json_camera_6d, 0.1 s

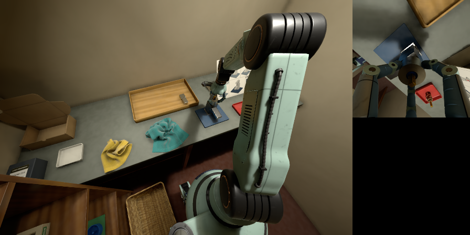R 251 -116 789, 0 55 83, 72 -58 38, 47, tips 0 -30 145, 28 17 146, -27 15 145. Base. Head -18 56. Camera 1544, 0 -56 -83
{"arm": {"position": [0.251, -0.116, 0.789], "rotation": [-0.697, -0.597, 0.398, 0.717, -0.582, 0.383], "gripper": 0.047, "thumb": [0.000, -0.030, 0.145], "index": [0.028, 0.017, 0.146], "middle": [-0.027, 0.015, 0.145]}, "base": [0.000, 0.000, 0.000], "head": [-0.312, 0.979]}

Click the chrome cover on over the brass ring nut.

{"arm": {"position": [0.250, -0.116, 0.789], "rotation": [-0.695, -0.598, 0.399, 0.719, -0.579, 0.385], "gripper": 0.048, "thumb": [0.000, -0.032, 0.145], "index": [0.030, 0.018, 0.146], "middle": [-0.028, 0.016, 0.145]}, "base": [0.000, 0.000, 0.000], "head": [-0.312, 0.979]}
